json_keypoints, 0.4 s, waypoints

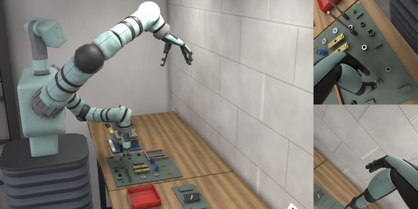R 485 -284 1464, 0 0 -100, 100 0 0, 81, tips 13 -10 103, 18 89 104, 3 90 105. L 329 152 932, -16 49 -86, -24 82 52, 9, tips 12 -24 104, 13 -56 106, 6 -37 63. Base. Camera 85 -1639 1756, 22 93 -30, 97 -24 -3
{"right": {"points": [484.6, -284.1, 1584.2, 434.3, -283.9, 1464.2, 534.9, -283.9, 1464.2], "thumb": [12.6, -10.3, 103.3], "index": [17.8, 89.0, 104.3], "middle": [3.4, 89.6, 105.3]}, "left": {"points": [347.5, 93.2, 1035.2, 325.3, 164.4, 940.0, 332.4, 140.3, 924.8], "thumb": [12.2, -24.1, 104.3], "index": [13.0, -55.5, 105.7], "middle": [5.6, -36.6, 62.5]}, "base": [0.0, 0.0, 0.000]}

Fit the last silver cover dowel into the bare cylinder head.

{"right": {"points": [484.0, -283.9, 1584.4, 433.9, -283.7, 1464.3, 534.5, -283.8, 1464.5]}, "left": {"points": [354.7, 104.8, 1011.4, 323.7, 175.4, 918.3, 329.9, 151.4, 902.6], "thumb": [12.1, -24.2, 104.4], "index": [13.3, -56.1, 105.8], "middle": [5.5, -36.7, 62.1]}}
